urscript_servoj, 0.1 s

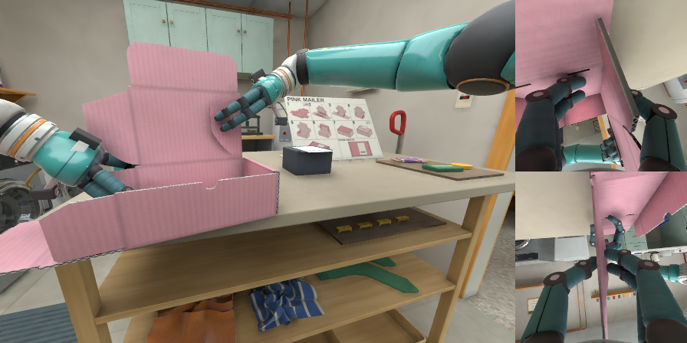R joints 93 44 -49 56 -51 83 21, 595 -37 155, -20 83 -52, -98 -19 7, 6, tips 0 -10 144, 12 12 146, -12 15 144. L joints 75 71 -61 107 -85 33 48, 551 100 32, 35 -70 -63, 93 19 31, 46, tips 0 33 145, 12 -29 145, -12 -31 147. Torso joints 428. Base. Head -13 15. Camera 192 -21 152, 95 -21 -25, -22 -98 0
servoj([1.6198, 0.7691, -0.8538, 0.9852, -0.8907, 1.4445, 0.3707]) # right
rq_move(243) # right
set_thumb([0.000, -0.010, 0.144]) # right
set_index([0.012, 0.012, 0.146]) # right
set_middle([-0.012, 0.015, 0.144]) # right
servoj([1.3069, 1.2338, -1.0696, 1.8747, -1.4821, 0.5677, 0.8381]) # left
rq_move(161) # left
set_thumb([0.000, 0.033, 0.145]) # left
set_index([0.012, -0.029, 0.145]) # left
set_middle([-0.012, -0.031, 0.147]) # left
set_torso([0.428])
set_base([0.000, 0.000, 0.0000])
set_head([-0.2186, 0.2531])

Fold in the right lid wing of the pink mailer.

servoj([1.6139, 0.7910, -0.8471, 0.9916, -0.8847, 1.4598, 0.3649]) # right
rq_move(235) # right
set_thumb([0.000, -0.012, 0.144]) # right
set_index([0.012, 0.015, 0.146]) # right
set_middle([-0.012, 0.019, 0.144]) # right
servoj([1.2917, 1.2230, -1.0943, 1.8618, -1.5138, 0.5684, 0.8309]) # left
rq_move(125) # left
set_thumb([0.000, 0.033, 0.146]) # left
set_index([0.012, -0.065, 0.146]) # left
set_middle([-0.012, -0.032, 0.147]) # left
set_torso([0.426])
set_base([0.000, 0.000, -0.0001])
